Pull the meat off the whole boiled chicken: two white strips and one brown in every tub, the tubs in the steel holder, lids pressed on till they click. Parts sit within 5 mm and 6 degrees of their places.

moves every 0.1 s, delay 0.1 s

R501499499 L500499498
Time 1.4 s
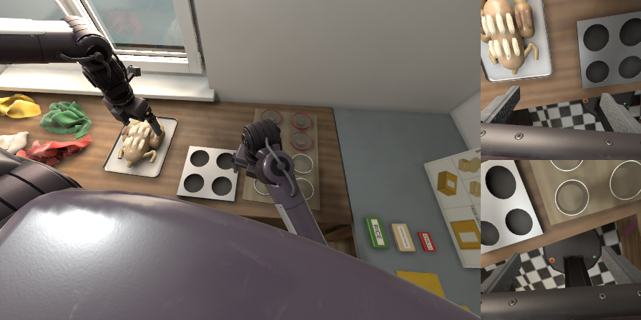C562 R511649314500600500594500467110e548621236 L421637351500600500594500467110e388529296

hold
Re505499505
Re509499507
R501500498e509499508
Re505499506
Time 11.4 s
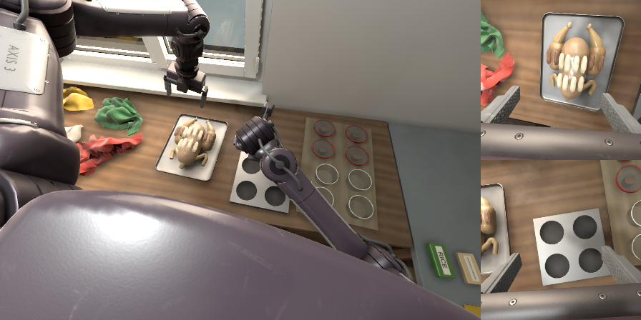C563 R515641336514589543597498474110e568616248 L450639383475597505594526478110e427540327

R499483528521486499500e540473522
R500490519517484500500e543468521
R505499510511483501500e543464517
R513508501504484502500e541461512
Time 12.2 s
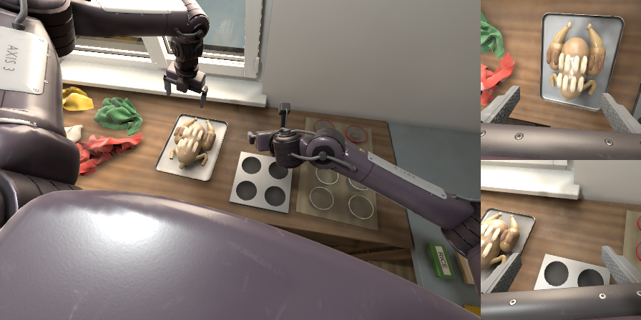C563 R524640347489572568599503513110e603586261 L450639383475597505594526478110e426540327

R565518465478506500500e526458493
R566513462478510499500e522461491
R564507460479513499500e518466488
R558502460480515499500e514470489
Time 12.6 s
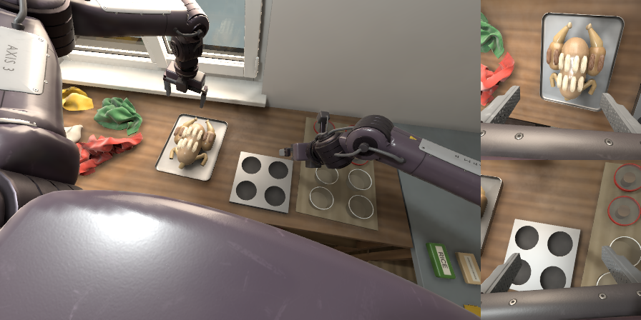C563 R551648333493589545600506505110e615568258 L450639383475597505594526478110e426540327

R551499461483515499500e511476488
R542496466486514499500e507482490
R532495472488512499500e505487493
R522496479491509499500e503489497
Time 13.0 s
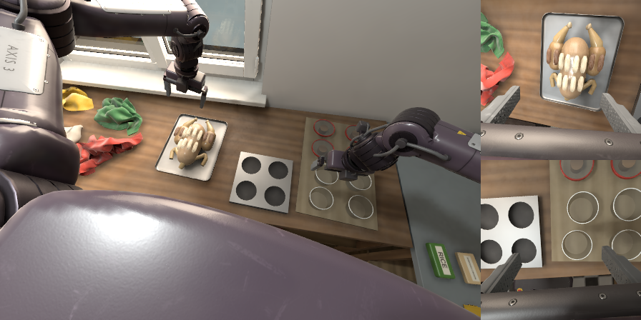C563 R575648316502598520598502480110e622556250 L450639383475597505594526478110e426540327

R512498488495505499500
R504499495
R500499498
hold
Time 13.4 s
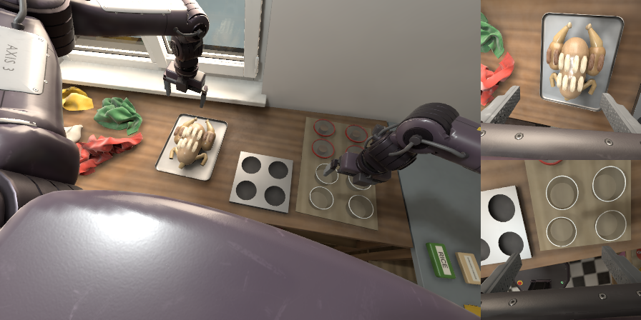C563 R580647311504599513596500473110e623554249 L450639383475597505594526478110e426540327

hold
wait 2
R500499498
hold
hold
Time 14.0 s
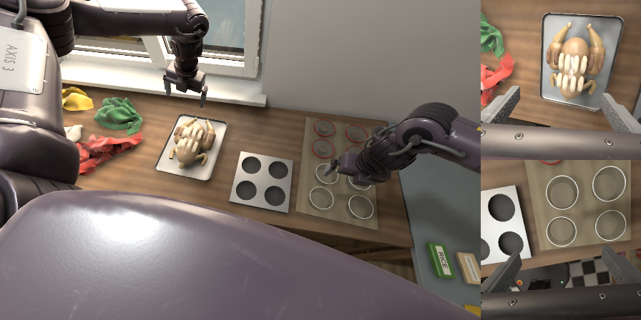C563 R580647311504599513596500473110e623554249 L450639383475597505594526478110e426540327

hold
R499500499 L500501498
R500504499e499505502 L500504498e504505501
R500510498e499511502 L500510499e504511501
R500516498e499517502 L500515499e503518501
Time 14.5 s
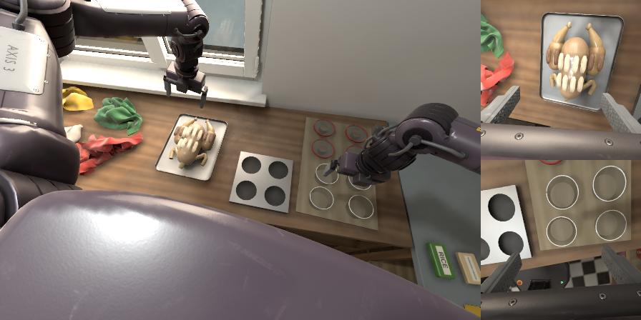C563 R580647311504599513596500473110e623554249 L450639383475597505594526478110e426540327

R500520499e499521502 L500520499e504521501
R500525499e499524503 L499525499e504524502
R500524499e499523503 L500524499e504524502
R500519499e499520502 L500519499e503521501
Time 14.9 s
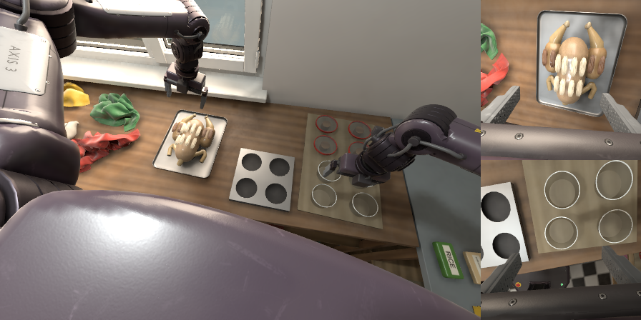C563 R580649311504599513596500473110e622556249 L450641383475597505594526478110e426542327

R500516499e499518502 L500515499e503518501
R500516498e499517502 L499515498e503517501
R500515499e499516502 L500515498e503516500
R500517499e499518503 L500517498e504519501
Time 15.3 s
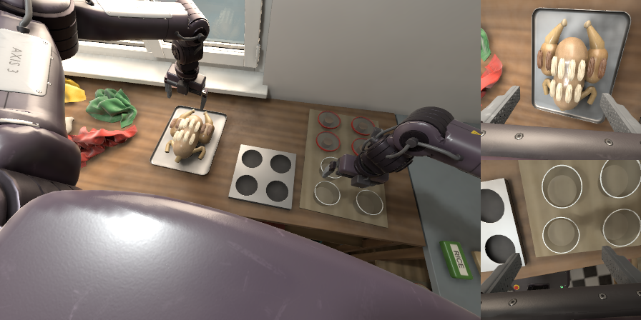C563 R580649311504599513596500473110e623555249 L450641383475597505594526478110e426541327

R499519499e499521502 L500519499e504522501
R500519499e499520502 L500518499e503521501
R500517499e499518502 L500517499e503519501
R500516499e499517502 L499516499e503518501
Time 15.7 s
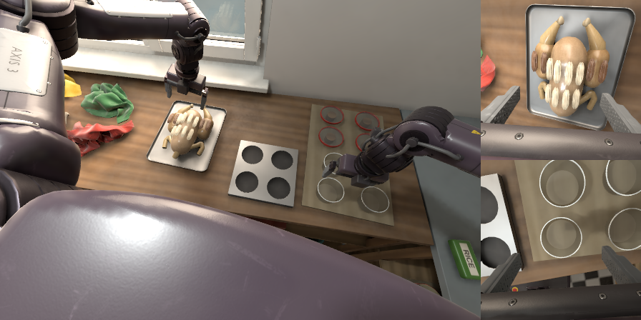C563 R580649311504599513596500473110e622556249 L450641383475597505594526478110e426542327

R500514498e499516502 L499514498e503516501
R500514499e499515502 L500513498e503516500
R500518499e499519502 L500518499e504520501
R500518499e499520502 L500518499e504520501
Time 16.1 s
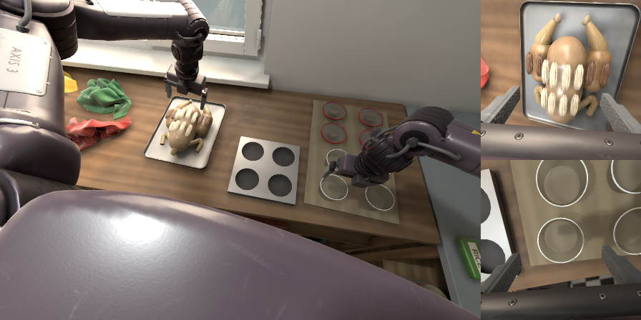C563 R580648311504599513596500473110e623556249 L450641383475597505594526478110e426542328

R500518499e499520502 L500518499e503520501
R500516499e499518502 L500516499e503519501
R500515498e499516502 L500514499e503517501
R500511499e499514502 L500510499e502515500
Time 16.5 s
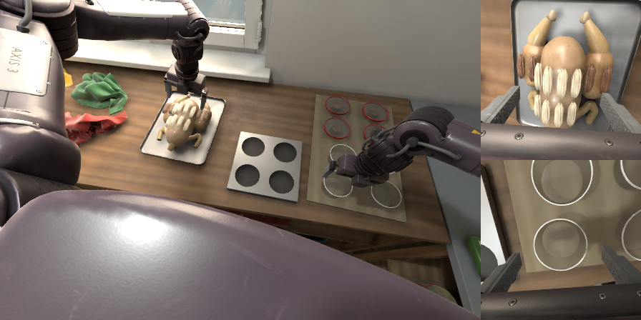C563 R580649311504599513596500473110e622555249 L450641383475597505594526478110e426541327

R500505499e500510502 L500505498e502510500
Le504504501
hold
R499500499
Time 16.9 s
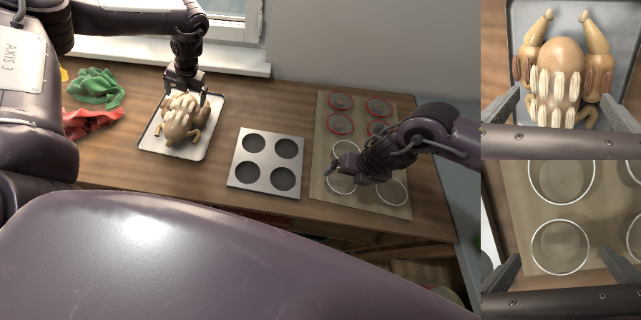C563 R580646311504599513596500473110e623553249 L450638383475597505594526478110e426539327

hold
L499500499500500500460
R500504500 L499501499501500500460
R500509500 L500502499501500500460
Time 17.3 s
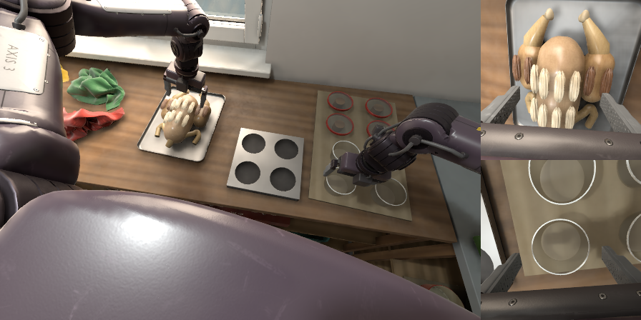C563 R580647311504599513596500473110e623554249 L450639383475597505594526478110e426540327

R500514501
R500518502 L500500500500500500460
R500518501 L500499500500500500460
R501514501501500500470 L500499499500500500460
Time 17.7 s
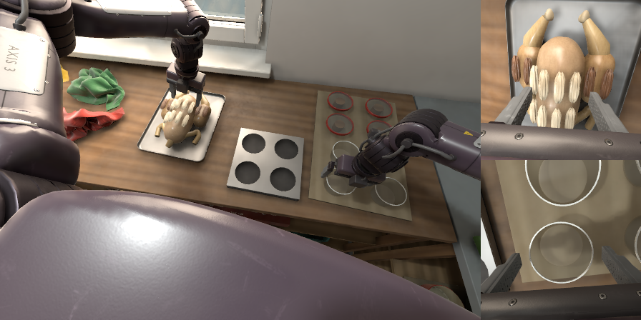C563 R580653312504599513596500473110e622556251 L450640384475597506594526478070e426540327

R501508500 L500499498500500500464
R500503499
hold
R500500499
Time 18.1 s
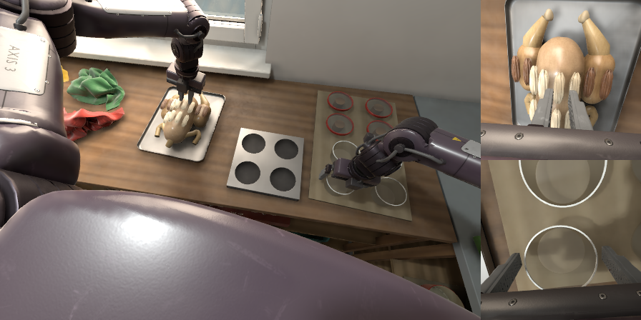C563 R580657313504599514596500473110e621558251 L450640384475597506594526478020e426540327

hold
hold
hold
hold
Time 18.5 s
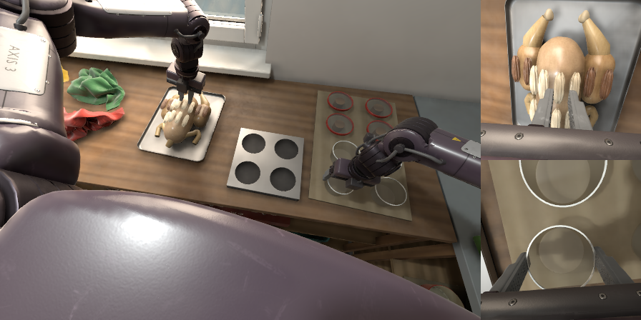C563 R580657313504599514596500473086e621558251 L450640384475597506594526478020e426540328

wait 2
R500495499
R500487499
R497475501
R493464503500499500500 L499499499
R479468511499493500500e491486520
